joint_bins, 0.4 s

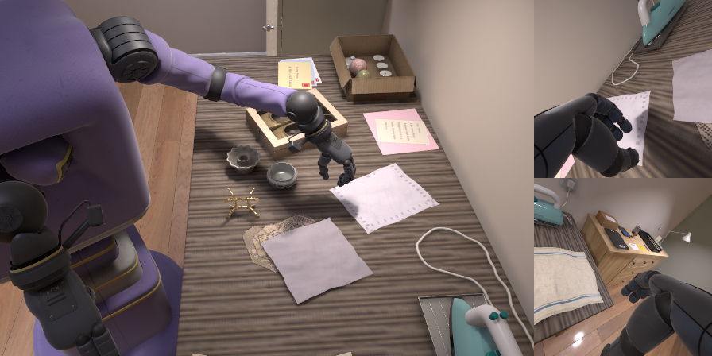R joints 114 10 -98 92 -111 80 -95, 552 15 284, 0 0 -100, 100 0 0, 83, tips 17 -11 104, 26 92 107, 7 92 107. L joints -19 42 40 112 35 -73 26, 354 604 76, 0 0 -100, -79 -61 0, 22, tips 17 -21 106, 26 -59 107, 7 -59 107. Torso joints 296. Camera 867 75 841, -57 37 -73, 55 84 0

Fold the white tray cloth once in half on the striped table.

128 128 128 128 128 128 128 255 128 128 128 128 128 128 128 128 128 140 132 116 93 127 149 118 67 128 128 128 128 128 128 128 128 128 128
